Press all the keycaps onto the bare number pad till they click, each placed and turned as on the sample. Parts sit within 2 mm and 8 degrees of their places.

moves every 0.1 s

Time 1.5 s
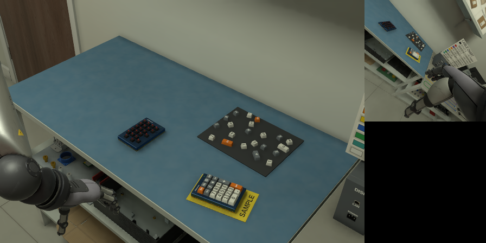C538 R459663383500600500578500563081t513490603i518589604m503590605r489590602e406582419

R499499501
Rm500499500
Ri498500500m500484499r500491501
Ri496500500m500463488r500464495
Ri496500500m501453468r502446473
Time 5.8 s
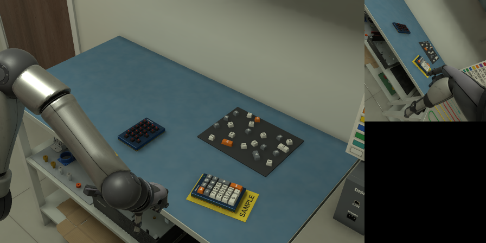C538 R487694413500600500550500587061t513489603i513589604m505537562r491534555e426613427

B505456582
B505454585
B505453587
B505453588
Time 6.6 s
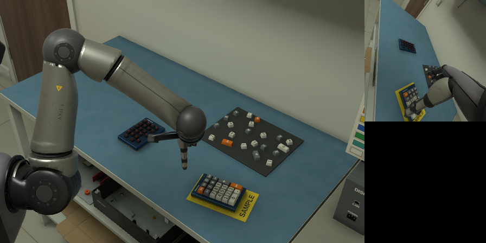C538 R506694465500600500502500600061t513489603i513589604m505537562r491534555e445613448

B505456582
B505458579
B505460575
B504462570
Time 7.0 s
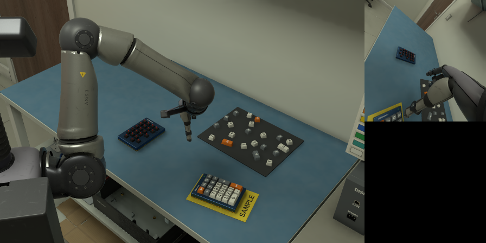C538 R505694490500600500479500598061t513489603i513589604m505537562r491534555e449613460

B503465565
B503468560
B502472554
B502475546
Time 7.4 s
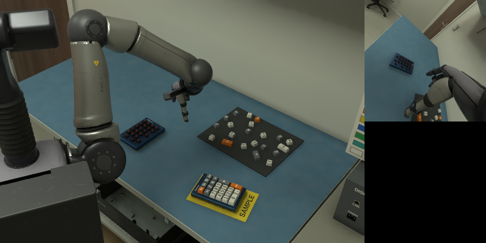C538 R500694509500600500462500593061t513489603i513589604m505537562r491534555e451613470

B502479539
B501482532
B501487525
B500491517
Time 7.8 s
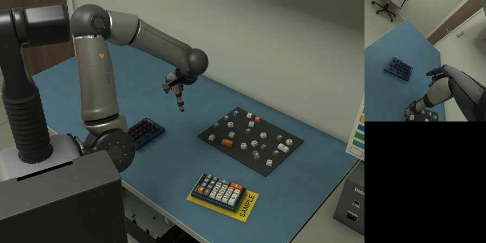C538 R497694520500600500454500589061t513489603i513589604m505537562r491534555e451613475

B500496509
hold
hold
hold
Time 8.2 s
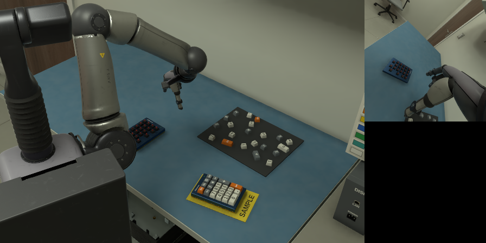C538 R495694521500600500452500588061t513489603i513589604m505537562r491534555e451613476

hold
R505500502499504500500t500505501i500496501
R511501504498508501500t500509500i499490498
R521502508497514501500t500511496i500487494
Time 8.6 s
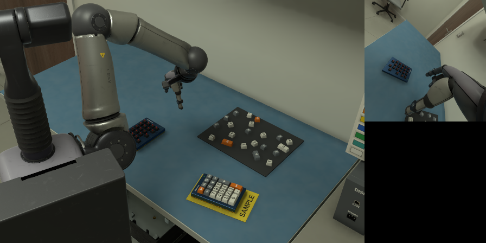C538 R497694522500600500455500589054t513494604i513584605m505537562r491534555e452613477

R529504511496519502500t500513489i500486487
R534504512495523502500t500512487i500489488
R537504512495524503500t500511490i500490493
R538504510495525503500t501511495i501490498
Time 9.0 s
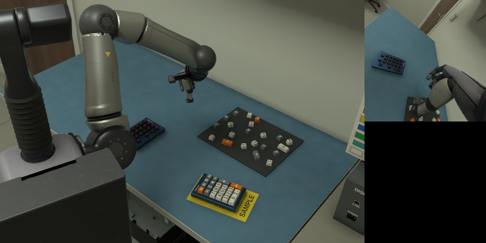C538 R506696525496600495475504597030t513510592i513567592m505537562r491534555e455616483

R540504509496525503500t501510498i502488500
R541504508496525503500t501511500i501495500
R542504506496525503500t500504499i501497498m500500499r500500499
R542504505496525504500t499497500i500497500m500499500r500499500
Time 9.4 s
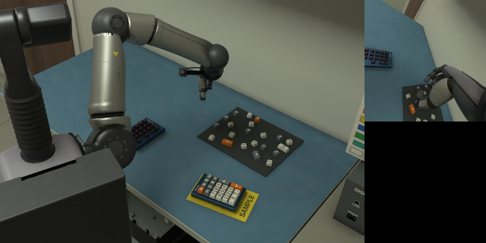C538 R519697528491599491501509600014t514521591i515558591m505537562r491534555e461621489

R543505503497525504500t501503500m500500501
R543504502497524504500t500502499i500495499m500500499
R544504500497524504500t501513496i502488495m500500498r500500498e529516510
R545504498498524505500t500503500i500500501m500501500r500501500
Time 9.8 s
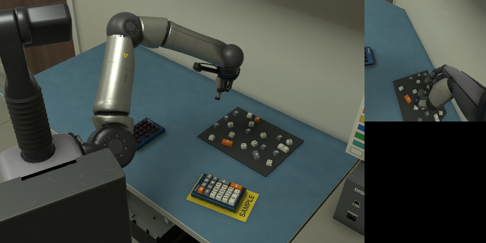C538 R532698529484598491527513595007t514524589i515551590m505536561r491533555e469626493

R545505497498525505500t501504499i501496499m500500499r500501499
R546505495499525505500t500497502i499506503m500500501r500500501
R546505494499525505500m500500501
R546504492499525505500
